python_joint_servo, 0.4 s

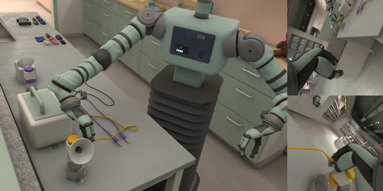R joints 57 27 -19 49 109 -80 -43, 633 -145 129, 14 28 -95, 35 89 31, 6, tips 16 31 103, 18 50 106, 4 48 105. L joints 3 54 8 121 86 -74 -8, 431 341 150, 33 8 -94, -67 72 -18, 26, tips 13 -20 104, 18 -58 105, 3 -59 105. Torso joints 315. Base. Camera 1175 250 708, -80 -32 -51, -43 90 11
right.servo_j([0.995, 0.478, -0.331, 0.851, 1.903, -1.395, -0.746])
right.gripper.move(0.006)
right.move_thumb(0.016, 0.031, 0.103)
right.move_index(0.018, 0.050, 0.106)
right.move_middle(0.004, 0.048, 0.105)
left.servo_j([0.045, 0.938, 0.131, 2.112, 1.499, -1.297, -0.135])
left.gripper.move(0.026)
left.move_thumb(0.013, -0.020, 0.104)
left.move_index(0.018, -0.058, 0.105)
left.move_middle(0.003, -0.059, 0.105)
torso.move(0.315)
base.move(0.000, 0.000, 0.000)

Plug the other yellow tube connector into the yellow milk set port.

right.servo_j([1.003, 0.477, -0.328, 0.832, 1.902, -1.394, -0.757])
right.gripper.move(0.000)
right.move_thumb(0.020, 0.075, 0.069)
right.move_index(0.016, 0.017, 0.085)
right.move_middle(0.005, 0.027, 0.091)
left.servo_j([0.050, 0.938, 0.128, 2.110, 1.498, -1.298, -0.132])
left.move_thumb(0.012, -0.020, 0.104)
left.move_index(0.017, -0.058, 0.105)
left.move_middle(0.004, -0.059, 0.105)
